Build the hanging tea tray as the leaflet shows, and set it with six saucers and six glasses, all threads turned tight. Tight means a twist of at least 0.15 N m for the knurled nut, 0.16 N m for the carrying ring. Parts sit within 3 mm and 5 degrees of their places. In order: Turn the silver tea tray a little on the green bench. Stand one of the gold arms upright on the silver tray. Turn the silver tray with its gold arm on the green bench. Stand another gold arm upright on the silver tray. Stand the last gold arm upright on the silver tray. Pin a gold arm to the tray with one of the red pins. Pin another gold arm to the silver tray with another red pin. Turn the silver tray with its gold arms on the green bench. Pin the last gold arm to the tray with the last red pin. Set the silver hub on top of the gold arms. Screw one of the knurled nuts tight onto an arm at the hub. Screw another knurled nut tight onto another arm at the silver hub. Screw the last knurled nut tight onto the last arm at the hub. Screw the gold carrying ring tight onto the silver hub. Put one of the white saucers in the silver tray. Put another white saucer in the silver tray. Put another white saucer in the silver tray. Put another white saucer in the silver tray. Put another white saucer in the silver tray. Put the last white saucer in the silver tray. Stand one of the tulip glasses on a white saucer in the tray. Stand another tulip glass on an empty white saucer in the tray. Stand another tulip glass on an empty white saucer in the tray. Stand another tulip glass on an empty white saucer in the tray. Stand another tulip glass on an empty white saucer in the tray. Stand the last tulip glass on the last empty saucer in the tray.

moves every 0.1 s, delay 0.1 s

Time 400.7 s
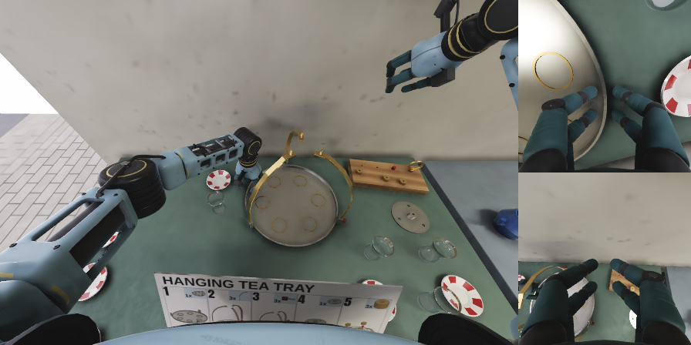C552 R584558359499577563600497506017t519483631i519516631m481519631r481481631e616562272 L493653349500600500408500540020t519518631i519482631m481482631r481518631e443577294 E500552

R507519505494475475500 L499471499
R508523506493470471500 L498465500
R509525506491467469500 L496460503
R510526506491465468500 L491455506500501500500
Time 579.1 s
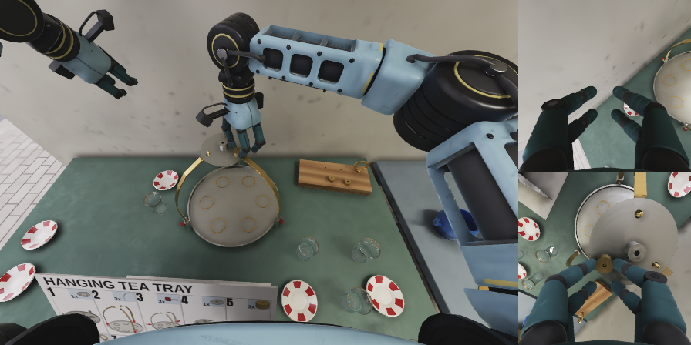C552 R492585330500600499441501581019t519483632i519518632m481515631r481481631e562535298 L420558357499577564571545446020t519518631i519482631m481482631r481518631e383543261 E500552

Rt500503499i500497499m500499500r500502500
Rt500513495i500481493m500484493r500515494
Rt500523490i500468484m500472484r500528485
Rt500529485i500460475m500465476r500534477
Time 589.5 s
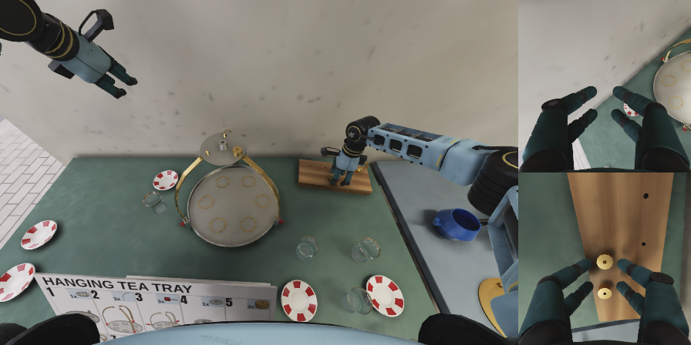C552 R575646353500600500525500597033t519475631i519525631m481525631r481475631e602562286 L420557357499577564571545446020t519518631i519482631m481482631r481518631e383543261 E500552

R501507499
hold
R500502499
hold
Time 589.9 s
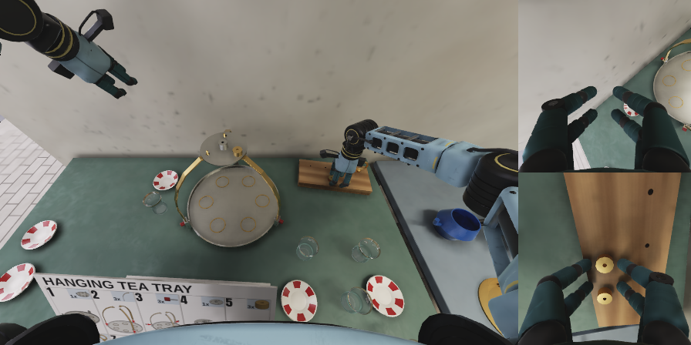C552 R575648353500600500525500597033t519475631i519525631m481525631r481475631e601564286 L420557357499577564571545446020t519518631i519482631m481482631r481518631e383543261 E500552

R500500499
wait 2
Rt500505500i500495500m500490500r500505500
hold
Rt500505500i500495500m500496500r500505500
Rt500505500i500495500m500496500r500505500
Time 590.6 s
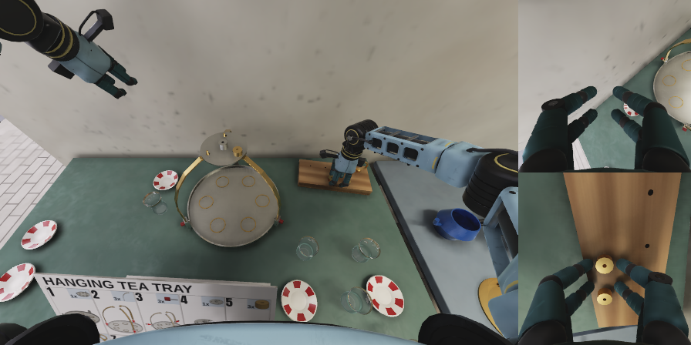C552 R575648353500600500525500597028t519478631i519522631m481520631r481478631e601564287 L420557357499577564571545446020t519518631i519482631m481482631r481518631e383543261 E500552

Rt500505500i500495500r500505500
Rt500505499i500492498m500492498r500507498
Rt500514494i500477490m500478490r500521491
Rt500522489i500466481m500468482r500531482
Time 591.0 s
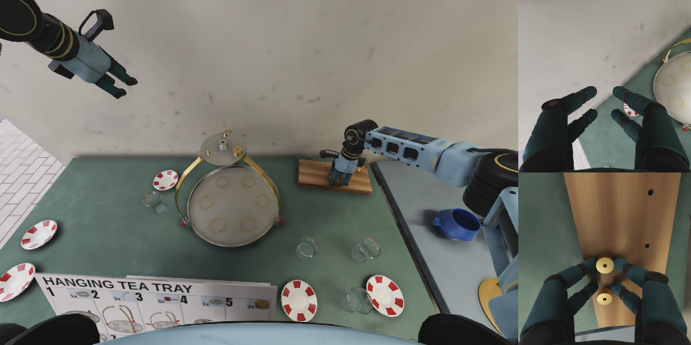C552 R575648353500600500525500597021t519482631i519519631m481516631r481484631e601564287 L420557357499577564571545446020t519518631i519482631m481482631r481518631e383543261 E500552

Rt500518491i500471485m500478487r500522488
Rt500511495i500480491m500492496r500508496
Rt500508497i500484493m500497498r500504498
Rt500510496i500482492m500495497r500506497
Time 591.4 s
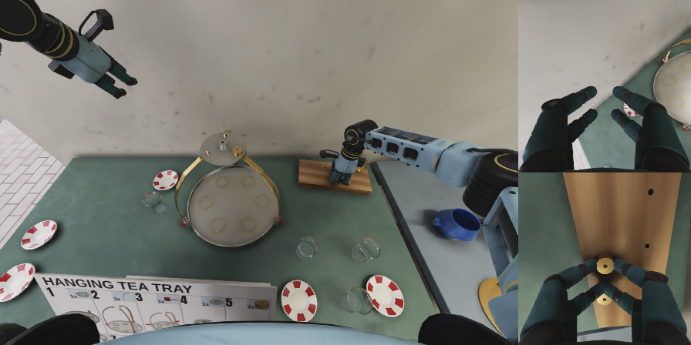C552 R575648353500600500525500597017t519484630i519518631m481504626r481494627e601564286 L420557357499577564571545446020t519518631i519482631m481482631r481518631e383543261 E500552

Rt500512495i500478490m500491495r500510495
Rt500514494i500476489m500489494r500512494
Rt500515494m500488493
Ri500475488r500512493
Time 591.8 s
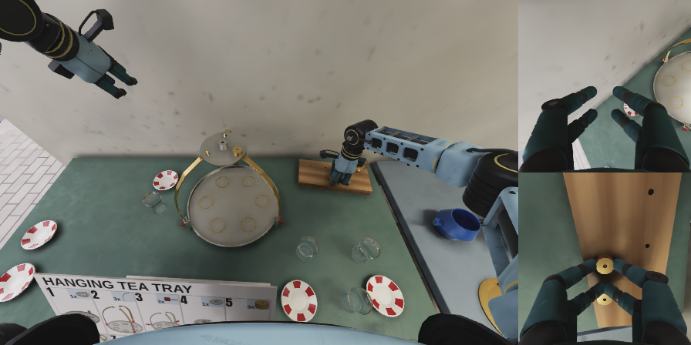C552 R575648353500600500525500597017t519484630i519518630m481505626r481494627e601564286 L420557357499577564571545446020t519518631i519482631m481482631r481518631e383543261 E500552

hold
Rm500488494
R500499499
R500496499
R500492499
R500486499
R499480499500499501500
R499474499
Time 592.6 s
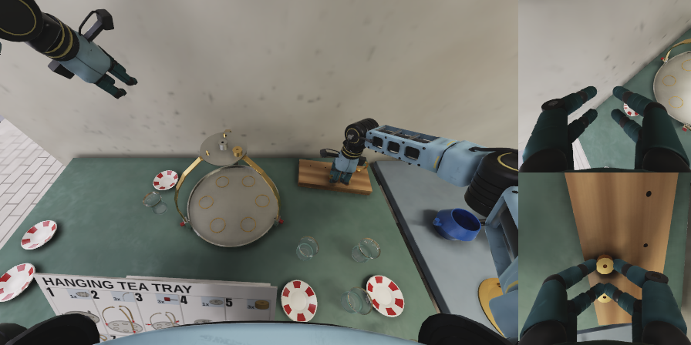C552 R575647353500600500525500597017t519484630i519518630m481505626r481494627e601563286 L420557357499577564571545446020t519518631i519482631m481482631r481518631e383543261 E500552

R500469499
R500465499
R500463499
R500463499e504484498
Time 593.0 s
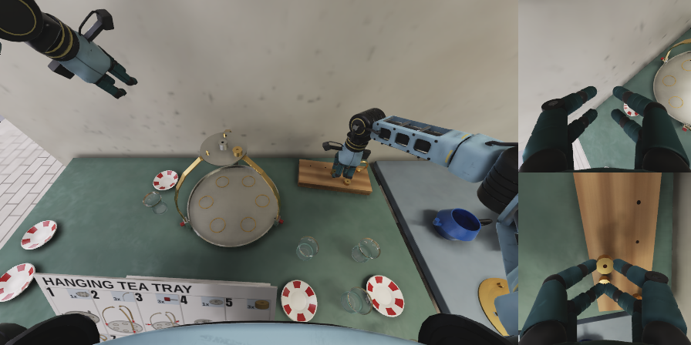C552 R575638353500600500524500597017t519484630i519518630m481505626r481494627e604559285 L420557357499577564571545446020t519518631i519482631m481482631r481518631e383543261 E500552

R500466499e503484498
R500472498e502486499
R500478498
R500485499
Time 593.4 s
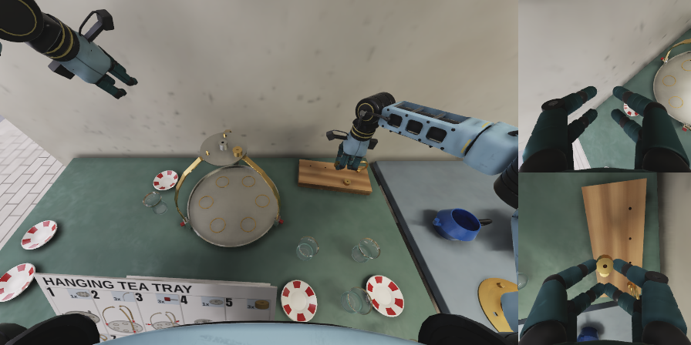C552 R575628353500600500524500597017t519484630i519518630m481505626r481494627e605554284 L420557357499577564571545446020t519518631i519482631m481482631r481518631e383543261 E500552

Rt500514495m500489494r500511494
hold
hold
hold
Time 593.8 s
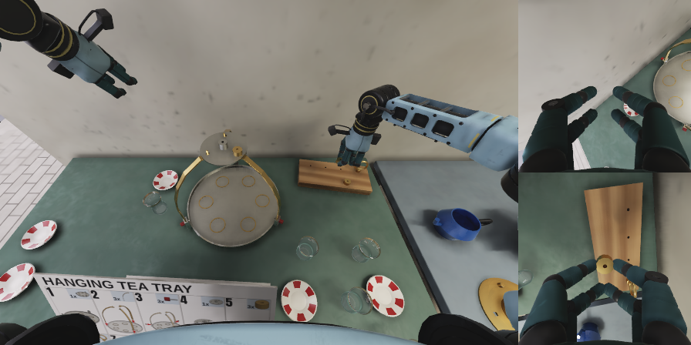C552 R575623353500600500524500597017t519484630i519517630m481505626r481494627e606552284 L420557357499577564571545446020t519518631i519482631m481482631r481518631e383543261 E500552

Ri500477489 B500504500
B500516500
B500531500
Rt500513495i500477490m500490495r500510495 B500540499
